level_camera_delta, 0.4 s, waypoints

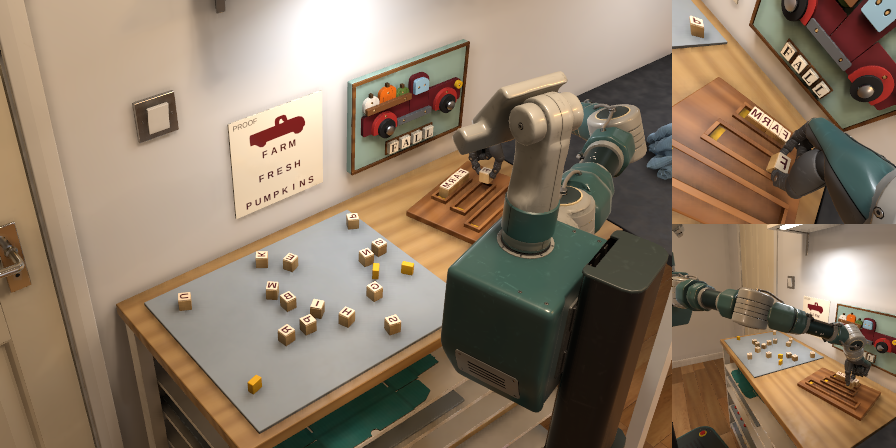R 360 1148 1745, 8 100 -5, -79 9 61, 12, tips 15 27 124, 15 63 125, 7 45 63, -10 42 56, -22 42 51. Base. Camera 1220, 0 60 80, 100 0 0

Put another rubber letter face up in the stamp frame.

R500510501500500500488t501513496i502488496m500500500r500500500l501500500 B500499500
